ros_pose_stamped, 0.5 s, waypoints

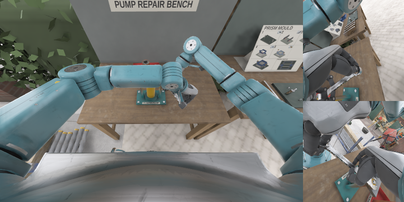R 465 -103 207, -7 -5 -100, -45 90 -1, 6, tips 18 31 106, 19 61 108, 6 44 67. L 369 -163 220, -6 1 -100, -44 90 3, 0, tips 15 -40 124, 20 -53 125, 4 -53 125. Base. Head 0 58. Camera 112 -1 648, 53 0 -85, 0 -100 0
right_pose: {position: {x: 0.4652, y: -0.1032, z: 0.2069}, orientation: {x: 0.228, y: -0.973, z: 0.015, w: 0.040}}
right_gripper: {position: 0.0065}
right_thumb: {thumb_x: 0.0179, thumb_y: 0.0310, thumb_z: 0.1061}
right_index: {index_x: 0.0186, index_y: 0.0609, index_z: 0.1078}
right_middle: {middle_x: 0.0063, middle_y: 0.0440, middle_z: 0.0671}
left_pose: {position: {x: 0.3690, y: -0.1633, z: 0.2195}, orientation: {x: 0.226, y: -0.974, z: -0.010, w: 0.026}}
left_gripper: {position: 0.0000}
left_thumb: {thumb_x: 0.0149, thumb_y: -0.0398, thumb_z: 0.1239}
left_index: {index_x: 0.0204, index_y: -0.0527, index_z: 0.1251}
left_middle: {middle_x: 0.0045, middle_y: -0.0532, middle_z: 0.1245}
base: {forward: 0.0000, left: 0.0000, turn_left: 0.000}
head: {pan: -0.001, tilt: 1.014}

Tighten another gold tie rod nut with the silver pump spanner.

right_pose: {position: {x: 0.4583, y: -0.0819, z: 0.2079}, orientation: {x: 0.103, y: -0.994, z: 0.006, w: 0.041}}
right_gripper: {position: 0.0027}
right_thumb: {thumb_x: 0.0173, thumb_y: 0.0331, thumb_z: 0.1037}
right_index: {index_x: 0.0187, index_y: 0.0574, index_z: 0.1062}
right_middle: {middle_x: 0.0063, middle_y: 0.0440, middle_z: 0.0672}
left_pose: {position: {x: 0.3495, y: -0.1115, z: 0.2191}, orientation: {x: 0.092, y: -0.995, z: -0.017, w: 0.025}}
left_thumb: {thumb_x: 0.0193, thumb_y: -0.0715, thumb_z: 0.1068}
left_index: {index_x: 0.0189, index_y: -0.0303, index_z: 0.1130}
left_middle: {middle_x: 0.0049, middle_y: -0.0427, middle_z: 0.1185}
